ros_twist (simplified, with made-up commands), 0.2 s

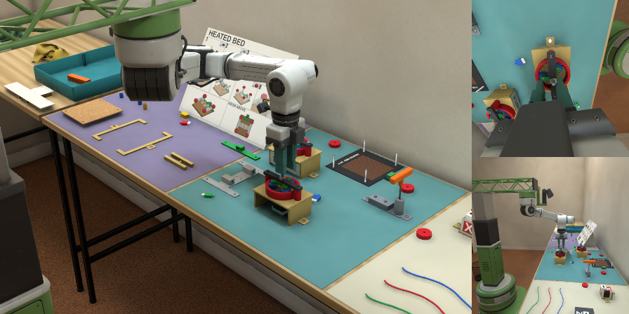R 628 -110 131, 0 0 -100, -99 -10 0, 26. Base. Camera -407 -1126 934, 57 67 -47, 75 -66 -3

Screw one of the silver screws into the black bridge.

twist: {linear: {x: 0.094, y: -0.055, z: 0.018}, angular: {x: 0.00, y: 0.00, z: 1.44}}
gripper: {position: 0.020}
cmd_vel: {linear: {x: 0.000, y: 0.000}, angular: {z: 0.00}}
